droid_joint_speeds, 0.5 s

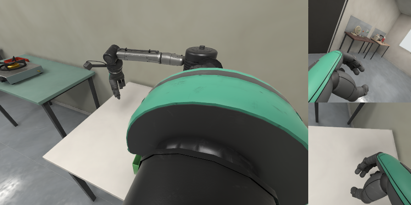R joints 44 89 -45 95 73 -79 52, 410 -530 237, -29 20 -94, 66 -67 -34, 31, tips 15 24 125, 23 70 125, 6 70 126, -10 40 66, -21 39 59. L joints 8 3 25 133 7 -59 64, 509 390 385, 89 -27 -37, -36 -92 -19, 31, tips 15 -24 124, 24 -69 125, 6 -70 125, -10 -41 66, -22 -39 60. Torso joints 324. Base. Head -69 37. Camera 54 -81 633, 26 -74 -62, -93 -36 5

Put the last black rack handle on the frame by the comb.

[-0.25, 0.05, -0.20, -0.41, -0.07, 0.33, 0.34, 0.68, 0.000, 0.000, 0.000, 0.000, 0.000, 0.000, 0.000, 0.000, 0.000, 0.000, 0.000, 0.000, 0.000, 0.000, 0.000, 0.00, 0.00, 0.00, 0.00, 0.00, 0.00, 0.00, 0.69, 0.000, 0.000, 0.000, 0.000, 0.000, 0.000, 0.000, 0.000, 0.000, 0.000, 0.000, 0.000, 0.000, 0.000, 0.000, 0.000, 0.000, 0.000, 0.000, 0.00, 0.00]
